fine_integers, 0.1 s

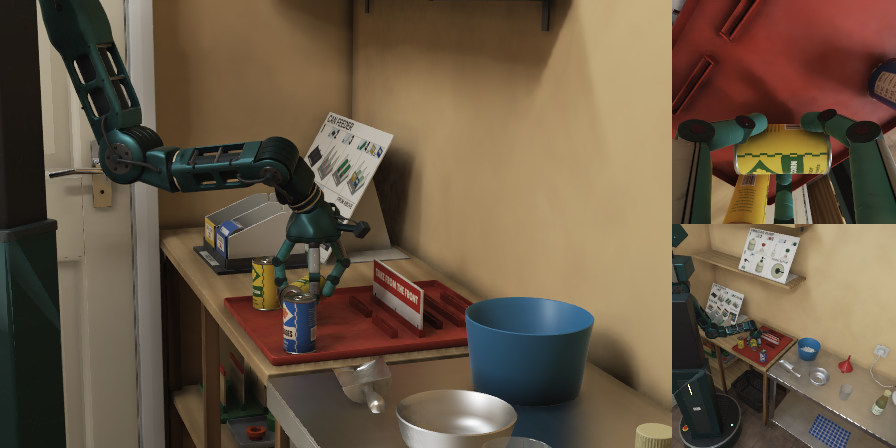R 226 -412 60, 0 0 -100, -91 42 0, 54, tips 0 -28 149, 24 14 151, -43 25 152. Base. Camera -1314 -1400 587, 83 51 -22, 52 -85 1
22552,-41185,5972,-16861,26505,-55,5400,0,-2808,14929,2426,1400,15107,-4314,2491,15241,0,0,0

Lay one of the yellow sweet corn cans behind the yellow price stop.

24616,-40519,9801,-17308,26163,-48,3950,0,-2224,14747,745,385,14309,-1937,1146,14636,-28,2,4
